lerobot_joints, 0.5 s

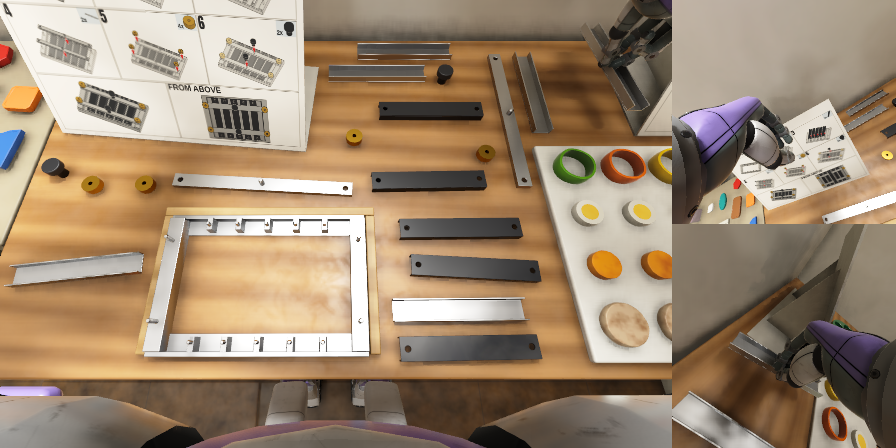R joints 104 54 -90 78 51 -95 110, 558 -444 74, 0 0 -100, 9 -100 0, 0, tips 15 43 124, 25 53 125, 7 54 125, -10 40 60. L joints 117 44 -50 116 75 -113 60, 460 161 364, 0 0 -100, -100 0 0, 12, tips 15 -33 125, 23 -60 126, 6 -60 125, -10 -40 66. Torso joints 456. Base. Head 0 69. Camera 131 0 436, 36 0 -93, 0 -100 0
{"right_j1.pos": 103.9, "right_j2.pos": 54.1, "right_j3.pos": -89.5, "right_j4.pos": 77.6, "right_j5.pos": 51.0, "right_j6.pos": -94.6, "right_j7.pos": 109.6, "right_grip.pos": 0, "right_thumb_x.pos": 15.0, "right_thumb_y.pos": 42.7, "right_thumb_z.pos": 123.7, "right_index_x.pos": 25.2, "right_index_y.pos": 52.6, "right_index_z.pos": 125.0, "right_middle_x.pos": 6.7, "right_middle_y.pos": 53.7, "right_middle_z.pos": 124.9, "right_ring_x.pos": -10.1, "right_ring_y.pos": 40.4, "right_ring_z.pos": 60.0, "left_j1.pos": 117.0, "left_j2.pos": 44.2, "left_j3.pos": -49.7, "left_j4.pos": 115.7, "left_j5.pos": 74.7, "left_j6.pos": -113.3, "left_j7.pos": 60.1, "left_grip.pos": 12, "left_thumb_x.pos": 15.2, "left_thumb_y.pos": -33.3, "left_thumb_z.pos": 124.8, "left_index_x.pos": 23.3, "left_index_y.pos": -59.9, "left_index_z.pos": 125.8, "left_middle_x.pos": 5.8, "left_middle_y.pos": -60.3, "left_middle_z.pos": 125.4, "left_ring_x.pos": -9.9, "left_ring_y.pos": -40.5, "left_ring_z.pos": 66.4, "t1.pos": 456.4, "forward.pos": 0.0, "left.pos": 0.0, "turn_left.pos": 0.0, "pan.pos": -0.1, "tilt.pos": 68.8}

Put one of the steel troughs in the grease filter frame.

{"right_j1.pos": 104.3, "right_j2.pos": 54.2, "right_j3.pos": -89.2, "right_j4.pos": 77.8, "right_j5.pos": 51.1, "right_j6.pos": -95.3, "right_j7.pos": 109.2, "right_grip.pos": 0, "right_thumb_x.pos": 20.7, "right_thumb_y.pos": 79.9, "right_thumb_z.pos": 101.6, "right_index_x.pos": 18.6, "right_index_y.pos": 33.7, "right_index_z.pos": 114.5, "right_middle_x.pos": 4.2, "right_middle_y.pos": 35.2, "right_middle_z.pos": 113.2, "right_ring_x.pos": -10.2, "right_ring_y.pos": 41.6, "right_ring_z.pos": 56.5, "left_j1.pos": 117.0, "left_j2.pos": 44.2, "left_j3.pos": -49.8, "left_j4.pos": 115.6, "left_j5.pos": 74.7, "left_j6.pos": -113.2, "left_j7.pos": 60.1, "left_grip.pos": 13, "left_thumb_x.pos": 15.0, "left_thumb_y.pos": -32.6, "left_thumb_z.pos": 124.7, "left_index_x.pos": 23.3, "left_index_y.pos": -59.8, "left_index_z.pos": 125.8, "left_middle_x.pos": 5.8, "left_middle_y.pos": -60.5, "left_middle_z.pos": 125.5, "left_ring_x.pos": -9.9, "left_ring_y.pos": -40.6, "left_ring_z.pos": 65.7, "t1.pos": 456.4, "forward.pos": 0.3, "left.pos": 0.0, "turn_left.pos": 0.0, "pan.pos": -0.1, "tilt.pos": 68.8}
